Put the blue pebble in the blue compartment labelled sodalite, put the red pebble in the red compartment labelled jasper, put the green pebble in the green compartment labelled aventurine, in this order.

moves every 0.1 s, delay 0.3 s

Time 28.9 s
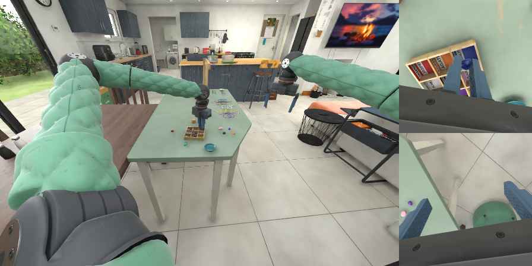C534 R604574416500600500578500437110e634534293 L503610428500600500580500440013e391520379

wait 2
L500503499
L500507499500500500508
L500506499
hold
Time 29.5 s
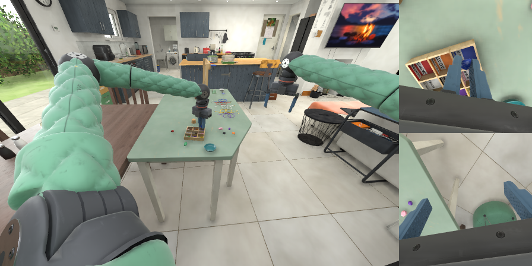C534 R604574416500600500578500437110e634534293 L504610428500600500580500440013e391520379

hold
L500497498
R500498499 L500492499
L497487499500500500512
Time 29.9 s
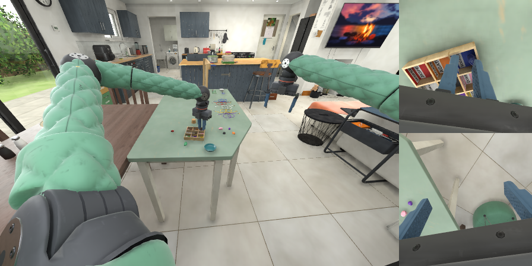C534 R604574416500600500578500437110e634534293 L504612428500600500580500440021e392520379

L485486499500501500500
L471488498
R499498498 L458492498500502500500
L453495498
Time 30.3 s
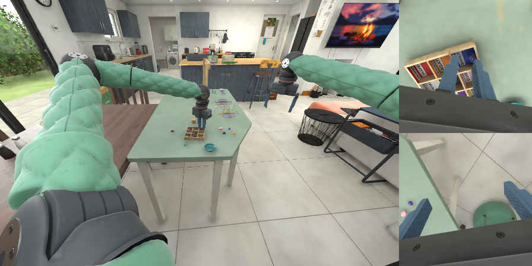C534 R604574416500600500578500437110e634534293 L503609428500600500580500440034e389520377

L450498498500502501500
L450499499500502501500
L449500498500502501500
L450502498500502500500
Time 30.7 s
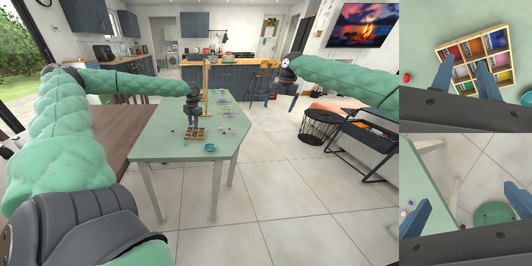C534 R604573416500600500578500437110e634534293 L486607428501600500578500438033e372533369

L455504498500502500500
L463505498500502501500
L478503498
R502499498 L491500499
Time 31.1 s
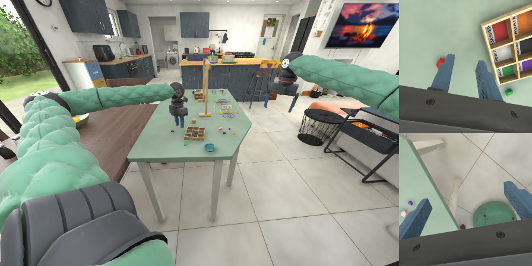C534 R604574416500600500578500437110e635534293 L465608428501600500576499435033e357558358

hold
hold
hold
hold
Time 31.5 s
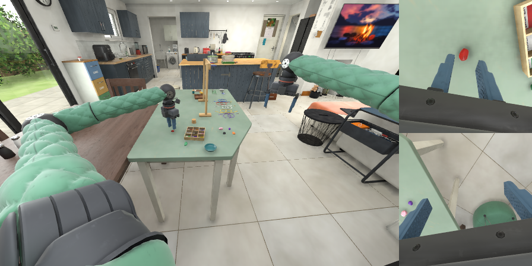C534 R605574416500600500578500437110e635534293 L457610427500600500576500434033e354566355

R499498499 L499498498
hold
hold
L500498499
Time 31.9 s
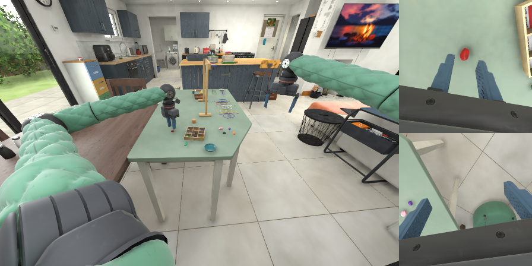C534 R604574416500600500578500437110e635534293 L457610428500600500576500434033e354567355

hold
hold
R500498498 L500501499500509500500
L500505499500517500500
L500507499500521500500
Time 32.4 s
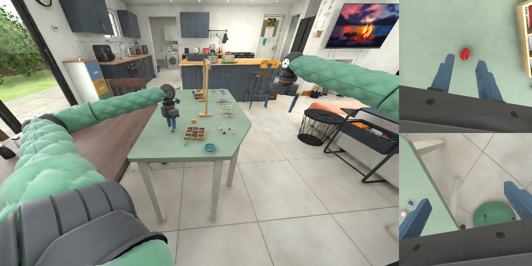C534 R604574416500600500578500437110e635534293 L457610428500600500576500434033e354567355

L500508499500520500500
L499510499501513500500
L499512499501505500500
L500509499
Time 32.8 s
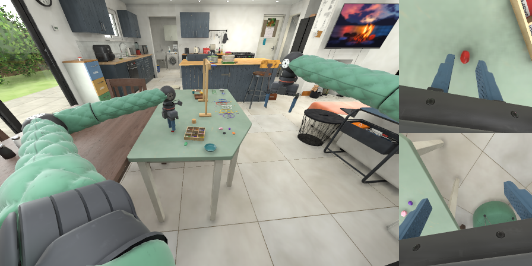C534 R604574416500600500578500437110e635534293 L457613428500600500555500417033e354567355

L500505499500500500497
L500501498500500500496
hold
L500498498500500500497
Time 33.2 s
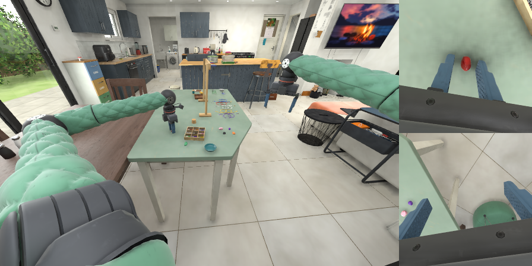C534 R604574416500600500578500437110e635534293 L457617428500600500551500414033e354567354

hold
L500498498500500500497
hold
L500498499500500500497
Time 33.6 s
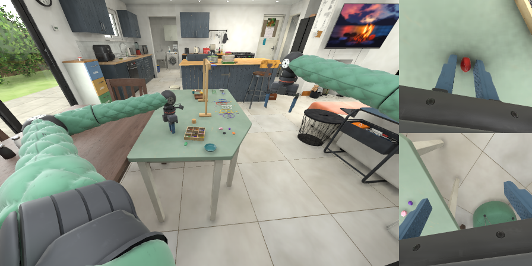C534 R604574416500600500578500437110e635534293 L457618428500600500551500414026e354568354

hold
L500498498500500500497
hold
L499498498500500500497
